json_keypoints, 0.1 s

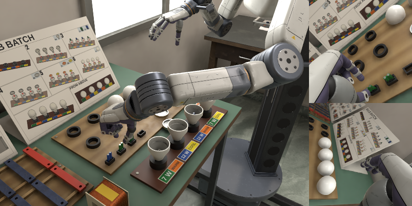R 449 30 988, 30 16 -94, 83 44 34, 96, tips 15 -12 123, 21 106 124, 4 106 125, -13 107 122, -28 104 102. L 581 514 888, 6 -4 -100, -82 57 -7, 9, tips 15 -30 124, 15 -64 126, 7 -44 74, -10 -40 66, -21 -39 60. Base. Camera 489 1061 1358, 0 -84 -55, -100 -1 1
{"right": {"points": [413.0, 10.7, 1100.7, 400.7, 3.8, 968.1, 497.1, 55.2, 1007.3], "thumb": [14.9, -12.1, 123.1], "index": [21.1, 105.7, 124.2], "middle": [4.0, 106.3, 125.3], "ring": [-12.5, 106.7, 121.6], "little": [-28.1, 104.4, 102.2]}, "left": {"points": [573.4, 519.2, 1007.5, 568.7, 522.6, 886.7, 592.4, 506.3, 888.8], "thumb": [15.0, -30.1, 124.0], "index": [15.2, -64.2, 125.7], "middle": [6.5, -43.7, 74.0], "ring": [-9.7, -40.2, 66.1], "little": [-21.0, -38.9, 59.8]}, "base": [0.0, 0.0, 0.000]}

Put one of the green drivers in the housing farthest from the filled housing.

{"right": {"points": [413.3, 10.7, 1100.5, 401.0, 3.8, 968.0, 497.3, 55.2, 1007.1], "thumb": [14.9, -12.0, 123.1]}, "left": {"points": [574.5, 519.1, 996.5, 569.5, 522.5, 875.7, 593.5, 506.0, 877.8], "thumb": [14.8, -30.0, 124.0], "index": [15.1, -64.0, 125.7], "middle": [6.5, -43.8, 74.2], "ring": [-9.8, -40.4, 65.5], "little": [-20.7, -38.7, 59.8]}, "base": [0.1, -0.1, 0.000]}
